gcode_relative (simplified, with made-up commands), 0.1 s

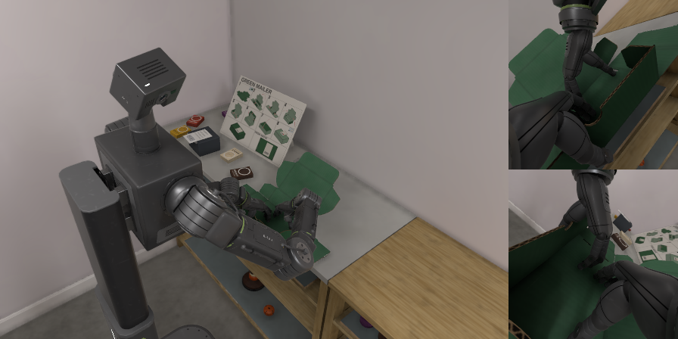R 497 -33 13, 1 3 -100, 5 100 3, 81, tips 13 -11 103, 18 89 104, 3 90 105, -11 90 102, -24 88 86. L 425 23 15, 2 -6 -100, -97 23 -4, 56, tips 12 -5 105, 18 -73 106, 3 -73 105, -10 -74 102, -24 -76 91. Base. Camera -255 -822 1053, 49 64 -59, 79 -61 0

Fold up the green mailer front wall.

T1 G91 G1 X-0.2 Y-0.7 Z14.8
T2 G91 G1 X0.6 Y0.3 Z-0.3 A0.0 B0.0 C0.0 S54.5
